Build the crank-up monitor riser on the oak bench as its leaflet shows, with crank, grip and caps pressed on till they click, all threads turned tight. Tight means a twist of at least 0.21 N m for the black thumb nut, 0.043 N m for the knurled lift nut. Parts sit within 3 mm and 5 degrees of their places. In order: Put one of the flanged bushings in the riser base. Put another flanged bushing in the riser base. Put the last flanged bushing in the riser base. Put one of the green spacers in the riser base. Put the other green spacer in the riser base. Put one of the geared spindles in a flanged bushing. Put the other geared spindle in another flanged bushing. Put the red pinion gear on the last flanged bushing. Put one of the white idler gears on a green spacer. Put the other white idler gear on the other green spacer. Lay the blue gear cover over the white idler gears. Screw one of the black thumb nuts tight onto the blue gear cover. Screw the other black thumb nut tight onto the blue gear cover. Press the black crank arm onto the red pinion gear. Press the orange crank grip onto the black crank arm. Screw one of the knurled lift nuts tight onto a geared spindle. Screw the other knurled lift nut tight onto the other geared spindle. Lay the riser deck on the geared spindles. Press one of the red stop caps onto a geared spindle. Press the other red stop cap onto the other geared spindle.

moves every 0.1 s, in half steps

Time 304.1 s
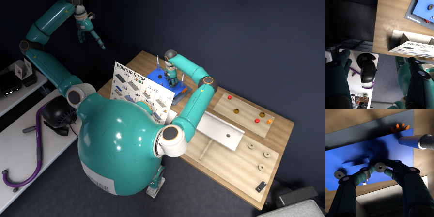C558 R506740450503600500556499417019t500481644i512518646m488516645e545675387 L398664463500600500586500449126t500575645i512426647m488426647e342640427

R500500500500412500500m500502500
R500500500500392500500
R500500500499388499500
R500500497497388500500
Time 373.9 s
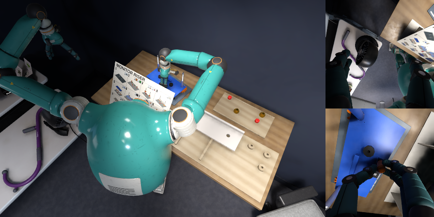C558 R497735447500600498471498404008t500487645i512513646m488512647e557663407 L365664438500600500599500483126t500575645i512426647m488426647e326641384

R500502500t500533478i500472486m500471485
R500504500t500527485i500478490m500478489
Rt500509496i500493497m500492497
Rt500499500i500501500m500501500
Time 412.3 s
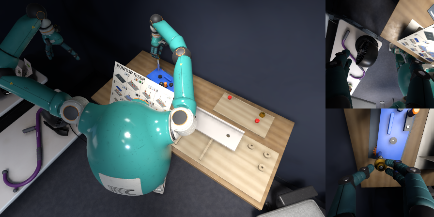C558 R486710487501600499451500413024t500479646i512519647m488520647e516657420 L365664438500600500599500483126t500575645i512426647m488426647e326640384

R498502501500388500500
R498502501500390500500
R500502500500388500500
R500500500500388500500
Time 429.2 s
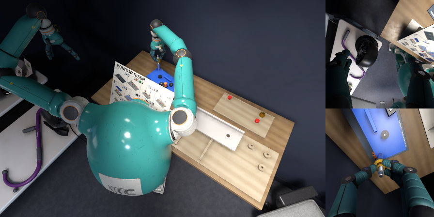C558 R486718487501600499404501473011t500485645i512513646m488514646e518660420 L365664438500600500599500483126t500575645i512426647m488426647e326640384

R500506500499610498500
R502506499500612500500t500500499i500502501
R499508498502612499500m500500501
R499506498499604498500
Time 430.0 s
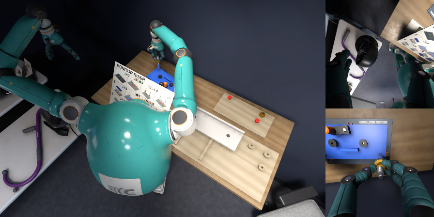C558 R486718487501600500427501568010t500486645i512512645m488513646e518659420 L365664438500600500599500483126t500575645i512426647m488426647e326640384

Rt500504499i500498500m500497500
R500502500t500501500i500499500m500499500
R500498500500488500500t500499500i500501500m500501500
R503496501500450500500t500497500i500503500m500503500
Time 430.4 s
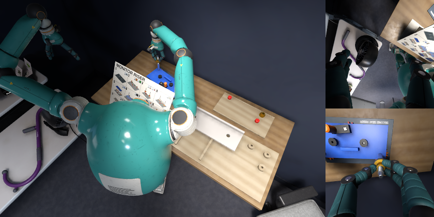C558 R486718487501600500422501562012t500485645i512513646m488514646e518659420 L365664438500600500599500483126t500575645i512426647m488426647e326640384

R503496501500410500500t500496500i500504500m500504500
R501498502500392500500
R499500503500390500500
R501500502500388500500
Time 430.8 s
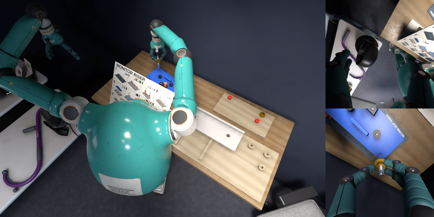C558 R486718487502600500401501488019t500481645i512517646m488517646e518660420 L365664438500600500599500483126t500575645i512426647m488426647e326640384

R500500500500388500500t500499500i500502500m500502500
R498502501500388500500
R499500503500388500500t500498501i500503501m500502501
R498500501500388500500
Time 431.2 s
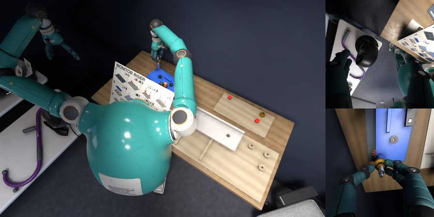C558 R486717487502600500441501419022t500480645i512519646m488519646e518661420 L365664438500600500599500483126t500575645i512426647m488426647e326640384

R498500501500390500500
R498502501500386500500
R498502501500386500500
R497500499500388500500
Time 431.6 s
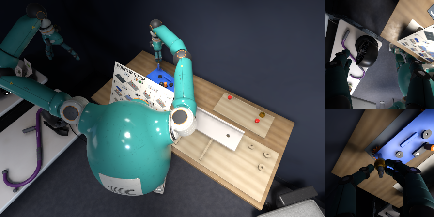C558 R486718488502600500521499402024t500479646i512520647m488520647e517662420 L365664438500600500599500483126t500575645i512426647m488426647e326640384

R497500499500390500500
R500500500500388500500
R500502500498388501500
R499502498498388501500
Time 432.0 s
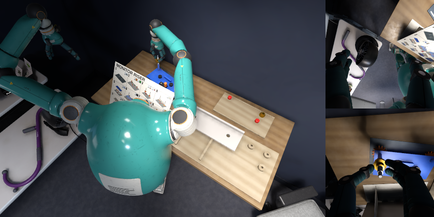C558 R485718487502600499586498449024t500479646i512520647m488520647e517662420 L365664438500600500599500483126t500575645i512426647m488426647e326640384

R499500498500388500500
R501498497501388502500
R501500497501388502500
R500502500500388500500
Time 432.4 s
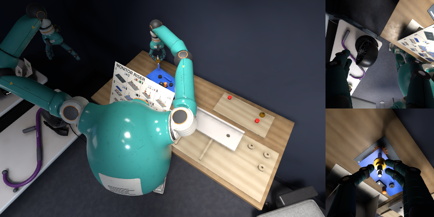C558 R486718487501600500596499529024t500479646i512520647m488520647e519663420 L365664438500600500599500483126t500575645i512426647m488426647e326640384

R500500500500390500500
R499500498500388500500
R502500499500396500500t500505500i500495500m500495500
R502502499500436500500t500509497i500494498m500494498
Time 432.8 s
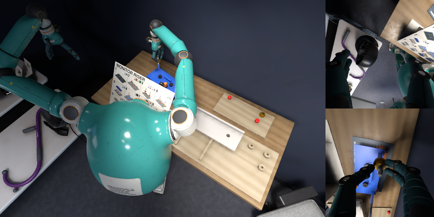C558 R486718487502600500549499587020t500481646i512518647m488518647e519663420 L365664438500600500599500483126t500575645i512426647m488426647e326640384

R500504500t500504500i500497500m500497500
R500506500t500509497i500493498m500493498
R500506500500510500500t500512495i500490497m500490497
R500506500500548500500t500510496i500491497m500492497
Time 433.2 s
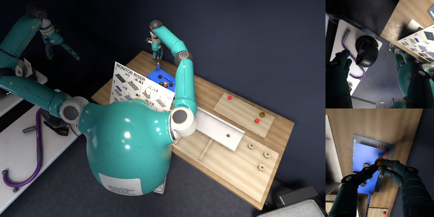C558 R485718487502600500552499586010t500487644i512514646m488512646e519664420 L365664438500600500599500483126t500575645i512426647m488426647e326640384

R500504500500588500500t500507497i500493498m500495498
R501504502498608501500t500505498i500496499m500497499
R501504502498612501500t500503499i500497499m500499500
R498506501499614498500i500498500
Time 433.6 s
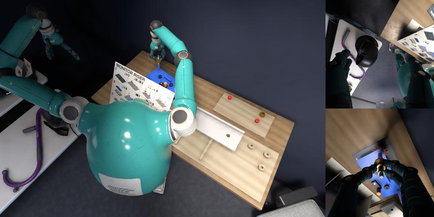C558 R486719487501600500597499524010t500486644i512513646m488513646e519664420 L365664438500600500599500483126t500575645i512426647m488426647e326640384

R498506501499612498500t500502500m500499500
R501506502500612500500i500499500
R501506502500612500500m500500501
R501506502500612500500t500501500i500501501m500501501
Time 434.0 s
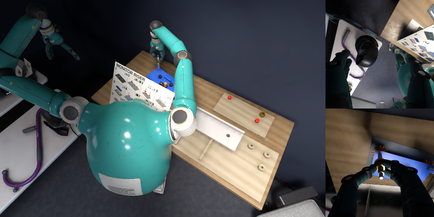C558 R485719487502600500584499446011t500485645i512513646m488513646e518664420 L365664438500600500599500483126t500575645i512426647m488426647e326640384

R501506502500614500500
R503506501499614498500
R503506501499612498500t500501500i500502501m500502501
R501506502500612500500
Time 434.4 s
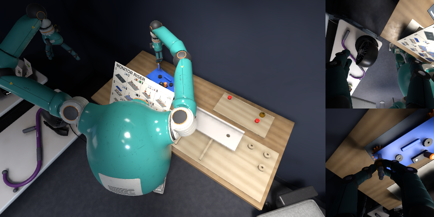C558 R486719487502600499517499401011t500485646i512513646m488513646e517663420 L365664438500600500599500483126t500575645i512426647m488426647e326640384

R503506501500612500500
R503506501500614500500t500500499e504492500
R502506499499614498500
R502506499499612498500
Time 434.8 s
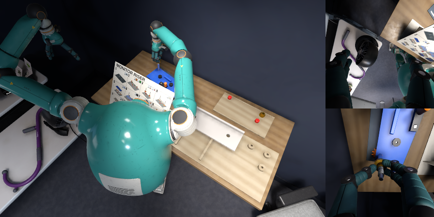C558 R486720487501600499447500415012t500485645i512513646m488514646e518662420 L365664438500600500599500483126t500575645i512426647m488426647e326640384

R502508499502612499500
R502508499502614499500t500501500i500501500
R502508499500614500500t500502500m500499500
R500508500497612499500i500499500
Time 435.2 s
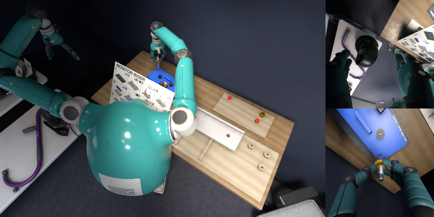C558 R486720487501600500400501493012t500485645i512513646m488514646e519661420 L365664438500600500599500483126t500575645i512426647m488426647e326640384

R502508499499612498500
R499508498499612498500i500500501
R502508499500604500500i500501500
R502506499500566500500m500501500
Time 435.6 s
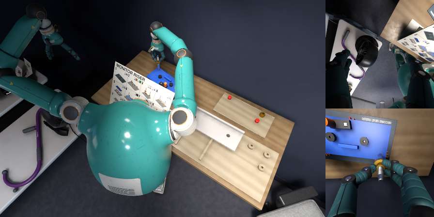C558 R486720487501600500423501563012t500485645i512513646m488514646e519660420 L365664438500600500599500483126t500575645i512426647m488426647e326640384

R502506499499526498500
Rt500501500
Ri500501501
R503504501500500500500
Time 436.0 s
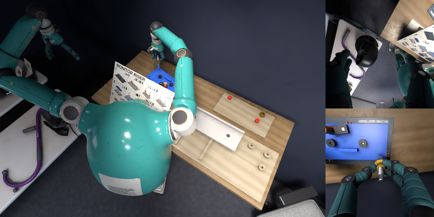C558 R486721487502600500426502567012t500485645i512514646m488514646e519660420 L365664438500600500599500483126t500575645i512426647m488426647e326640384

R503502501i500500501
R502498499500490500500t500499500i500501500
R500498500500452500500t500498500i500502500m500502500
R501496502500412500500t500496500i500504500m500504500
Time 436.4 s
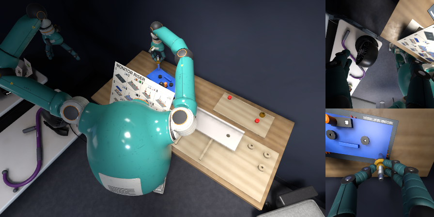C558 R486720487502600500412501548015t500484645i512515646m488515646e519660420 L365664438500600500599500483126t500575645i512426647m488426647e326640384

R501498502500392500500t500496500
R501500502500388500500m500502500
R499502503500388500500t500498500
R499500503500388500500i500501500m500501500
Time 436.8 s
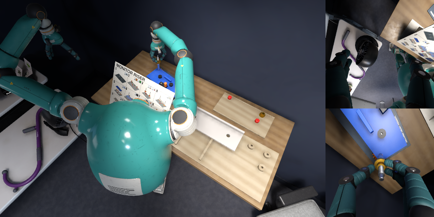C558 R486720487502600500405501468021t500480645i512518646m488518646e519661420 L365664438500600500599500483126t500575645i512426647m488426647e326640384

R498500501500388500500t500499500i500502500
R498500501500388500500t500499500
R500500500500390500500m500501500
R500500500500388500500
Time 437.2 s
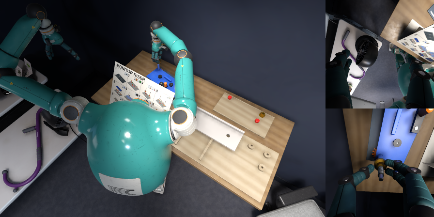C558 R486720487502600500459500409023t500479646i512520646m488519646e518662420 L365664438500600500599500483126t500575645i512426647m488426647e326640384

R498502501500388500500
R498502501500388500500
R498500501500388500500
R497500499500388500500
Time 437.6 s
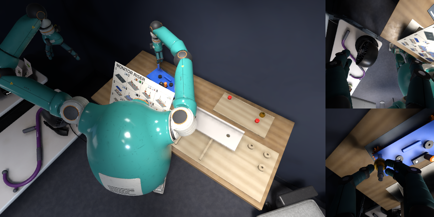C558 R486720487502600500540499408024t500479646i512520646m488520646e518663421 L365664438500600500599500483126t500575645i512426647m488426647e326640384

R499502498500388500500
R499500498500388500500
R500500500500388500500
R499500498498388501500
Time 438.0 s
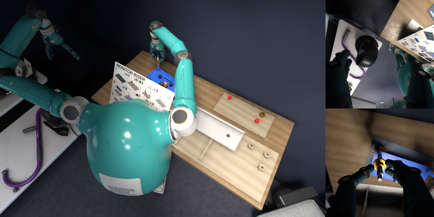C558 R486720487502600500595498468024t500479646i512520646m488520646e519664421 L365664438500600500599500483126t500575645i512426647m488426647e326640384

R499500498498388501500
R499500498500388500500
R500502500501388502500
R502500499501388502500
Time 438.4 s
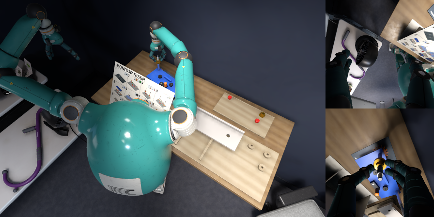C558 R485720487501600499588499548024t500479646i512520646m488520646e519664421 L365664438500600500599500483126t500575645i512426647m488426647e326640384

R502500499500388500500
R501500497500396500500t500504500i500497500m500497500
R500502500500436500500t500505500i500496500
R500504500t500505500i500496500m500496500
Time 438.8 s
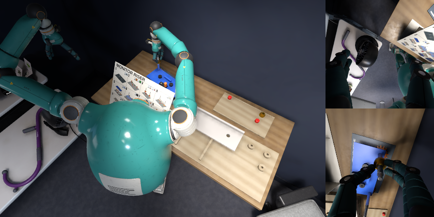C558 R486720487502600500546500589018t500483646i512517646m488517646e520665421 L365664438500600500599500483126t500575645i512426647m488426647e326640384

R500506500i500496500m500496500
R502506499500510500500t500506498i500496499m500496499
R500504500500548500500t500513494i500491497m500491497
R501506502500586500500t500516493i500489496m500490496
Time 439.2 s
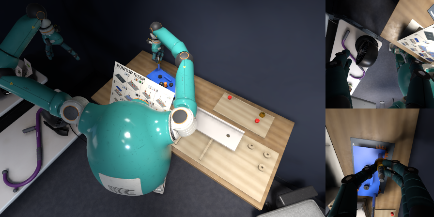C558 R486721487502600500565499576009t500487644i512514645m488513645e520665421 L365664438500600500599500483126t500575645i512426647m488426647e326640384

R499506503500604500500t500512495i500491497m500492497
R498506501500610500500i500491497
R500506500498610501500
R501508502498612501500t500510496i500492498m500494498
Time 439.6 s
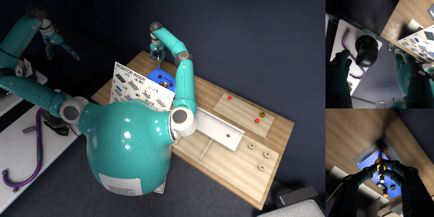C558 R485721487501600500598499517009t500487644i512513645m488513645e520665421 L365664438500600500599500483126t500575645i512426647m488426647e326640384

R501508502499612498500
R499508503499610498500t500509496i500493498
R501508502500610500500
R501510502500610500500t500509497i500494498
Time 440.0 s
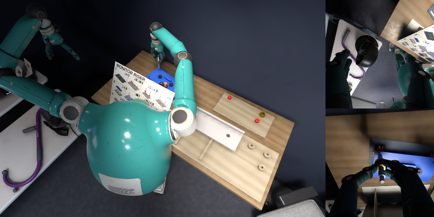C558 R486722487502600500574499433009t500487644i512513645m488512645e518665421 L365664438500600500599500483126t500575645i512426647m488426647e326640384

R503510501500612500500m500495499
R500510500500610500500e497496499
R502512499500610500500t500508497m500496499e502494499
R503512501500608500500i500495499
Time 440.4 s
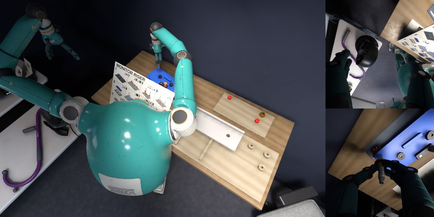C558 R486722487502600500503500400009t500487645i512513645m488512645e518664420 L365664438500600500599500483126t500575645i512426647m488426647e326640384

R503512501498612501500t500507497i500496499m500497499
R503512501499604498500
R502512499499566498500t500506497
hold
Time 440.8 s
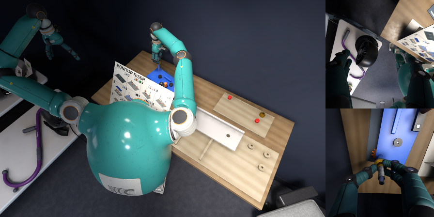C558 R486722487502600500447500415009t500487644i512513645m488512645e518663421 L365664438500600500599500483126t500575645i512426647m488426647e326640384

hold
Rt500509497i500495499m500496499
R502510499500508500500t500511495i500493498m500494498
R502512499500540500500t500512495
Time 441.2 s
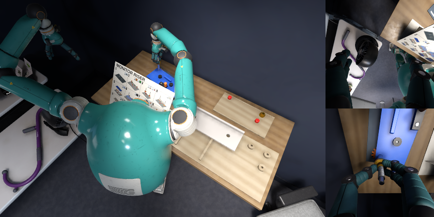C558 R486722487501600500442500419009t500487644i512513645m488512645e518663421 L365664438500600500599500483126t500575645i512426647m488426647e326640384

R502514499499568498500
R502512499499552498500t500511496
R500512500500520500500
hold
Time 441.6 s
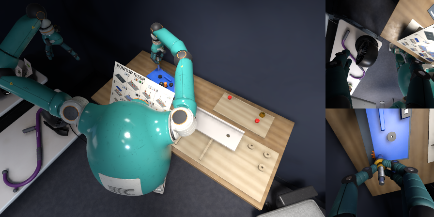C558 R486722487501600500421501439009t500487644i512513645m488512645e519663420 L365664438500600500599500483126t500575645i512426647m488426647e326640384

hold
R502512499499524498500t500510496i500494498m500495498
R502514499499544498500m500495499
R500514500499532498500t500509497i500494499
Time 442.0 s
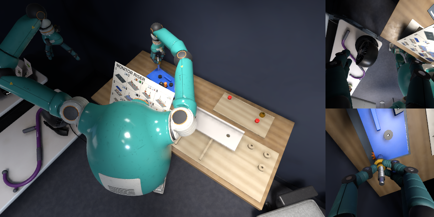C558 R486723487501600500411501455009t500487644i512513645m488512645e519663420 L365664438500600500599500483126t500575645i512426647m488426647e326640384

Rt500509496
hold
R502514499500502500500
Rt500509497i500495499m500496499
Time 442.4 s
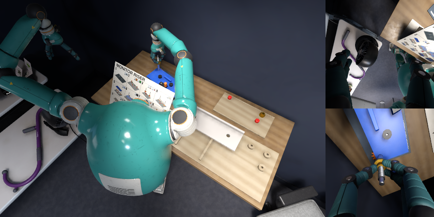C558 R486722487501600500410501457009t500487644i512513645m488512645e519663420 L365664438500600500599500483126t500575645i512426647m488426647e326640384

Rt500508497
R500514500499506498500
R502514499499538498500
R501514497499568498500i500496499m500497499
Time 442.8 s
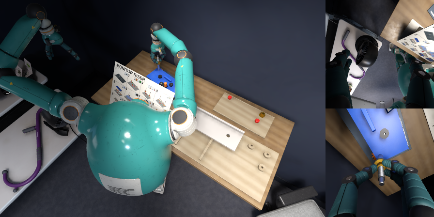C558 R486723487501600500403501474009t500487645i512513645m488512645e519663420 L365664438500600500599500483126t500575645i512426647m488426647e326640384

R502514499499552498500t500507497
R502514499499522498500
hold
Rt500509497i500495499m500496499
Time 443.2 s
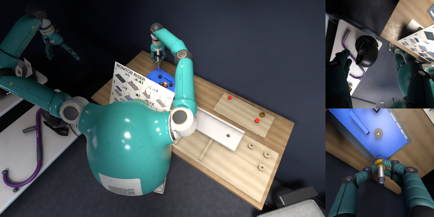C558 R486723487501600500400501491009t500487645i512513645m488512645e519662420 L365664438500600500599500483126t500575645i512426647m488426647e326640384

R502514499500506500500t500510496i500494499m500495499
R502514499500538500500
R502514499497568499500
R500514500497552499500
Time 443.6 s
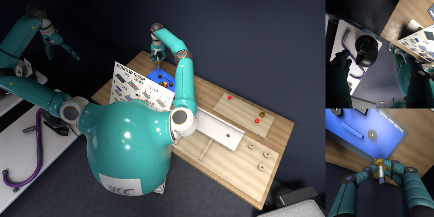C558 R486723487501600500401501516009t500487644i512513645m488512645e519662420 L365664438500600500599500483126t500575645i512426647m488426647e326640384

R500514500499522498500
Rt500508497i500495499m500496499
R502514499
hold
R502514499499502498500i500496499
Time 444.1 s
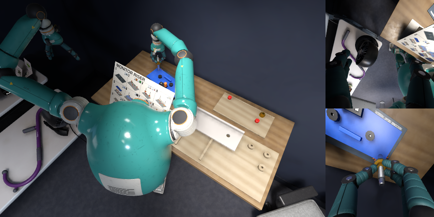C558 R486723487501600500403501525009t500487645i512513645m488512645e519662420 L365664438500600500599500483126t500575645i512426647m488426647e326640384

R502514499499518498500m500497499
R500514500497534499500
R500514500497528499500
Ri500495499m500496499
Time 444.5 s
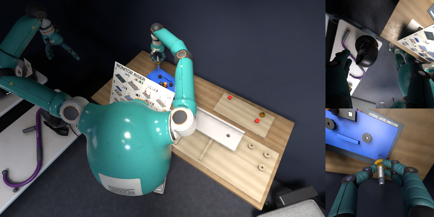C558 R486723487501600499409501541009t500487645i512513645m488513645e519662420 L365664438500600500599500483126t500575645i512426647m488426647e326640384

Rt500509496m500495499
hold
R502514499500502500500
R502514499499512498500i500494499
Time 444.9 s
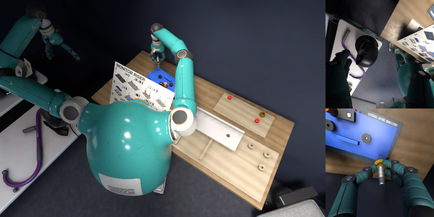C558 R486723487501600500410501543009t500487644i512513645m488513645e519662420 L365664438500600500599500483126t500575645i512426647m488426647e326640384

R502514499499520498500
R500514500499516498500
hold
Ri500495499
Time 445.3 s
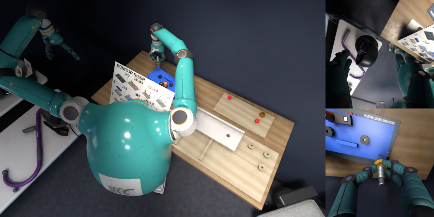C558 R486723487501600500414501551009t500487644i512513645m488513645e519662420 L365664438500600500599500483126t500575645i512426647m488426647e326640384

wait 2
R502510499
R502504499t500507497i500496499m500496499
R500502500t500502499i500499500m500499500
R500502500t500499500i500501500m500501500
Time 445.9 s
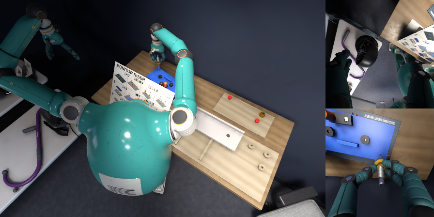C558 R486723487502600500414501551010t500486645i512513645m488513645e519661420 L365664438500600500599500483126t500575645i512426647m488426647e326640384

R500500500500502500500t500498500i500502500m500502500
Rt500497500i500503500m500503500
Rt500497500i500503500m500503500
R500502500t500497500i500503500m500503500
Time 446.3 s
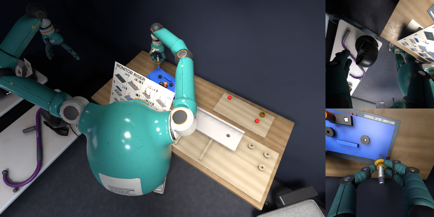C558 R486723487501600500414501552017t500483645i512517645m488517645e519661420 L365664438500600500599500483126t500575645i512426647m488426647e326640384

Rm500501500
Rt500497500m500502500
Ri500502501m500502501
Rt500497501i500502501m500503501
Ri500502501
R500504500i500502501
Rm500502501
